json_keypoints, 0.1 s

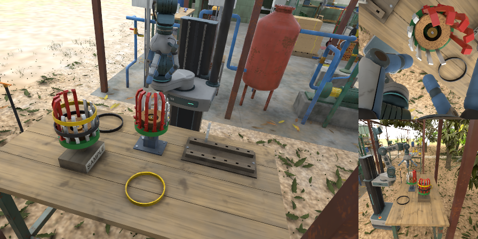R 416 8 356, 0 0 -100, 0 -100 0, 29, tips 0 -24 157, 124 0 138, 0 24 158, -124 0 138. Base. Camera 1211 314 714, -80 -21 -56, -32 94 10
{"arm": {"points": [415.8, 7.8, 476.1, 416.2, 32.3, 356.1, 416.5, -16.8, 356.2], "thumb": [0.0, -24.3, 157.5], "index": [124.0, 0.0, 138.1], "middle": [0.0, 23.9, 157.9], "ring": [-123.6, 0.0, 138.4]}, "base": [0.0, 0.0, 0.000]}

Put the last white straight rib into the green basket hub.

{"arm": {"points": [406.6, 47.6, 463.1, 399.7, 71.1, 343.1, 414.7, 24.3, 343.1], "thumb": [0.0, -24.4, 157.4], "index": [123.9, 0.0, 138.0], "middle": [0.0, 24.0, 157.9], "ring": [-124.4, 0.0, 138.1]}}
